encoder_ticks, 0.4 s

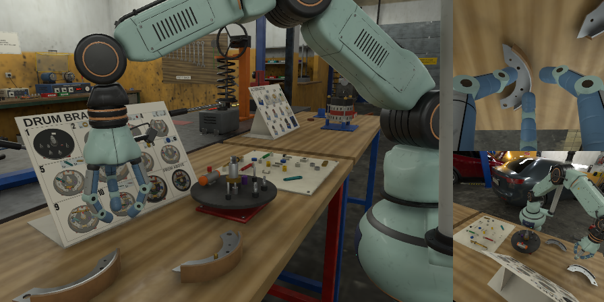R joints -47 41 69 -6 65 -100, 418 440 119, 0 -1 -100, -85 52 -1, 30, tips 0 -23 147, 20 11 147, -20 12 147. Torso joints 289. Base. Camera -9 787 355, 49 -83 -25, -86 -51 -1
1518,2512,2838,1976,2793,915,30,0,-23,147,20,11,147,-20,12,147,289,0,0,2048

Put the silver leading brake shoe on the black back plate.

1476,2624,2687,1979,2836,726,30,0,-23,147,20,12,147,-20,12,147,289,0,0,2048
